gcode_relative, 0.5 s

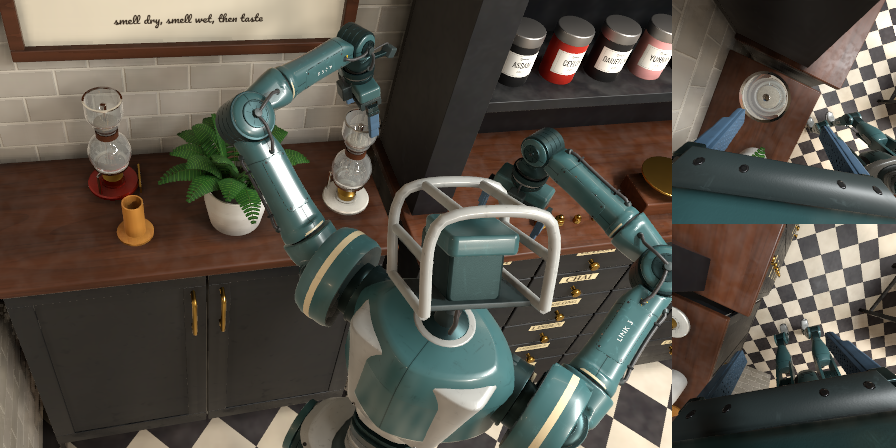R 415 38 278, 0 0 -100, 0 -100 0, 110. L 427 424 321, 23 -11 -97, -47 -88 -1, 104. Base. Camera -652 -120 1315, 59 30 -75, 58 -80 14

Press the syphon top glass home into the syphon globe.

T2 G91 G1 X-26.9 Y-26.4 Z6.9
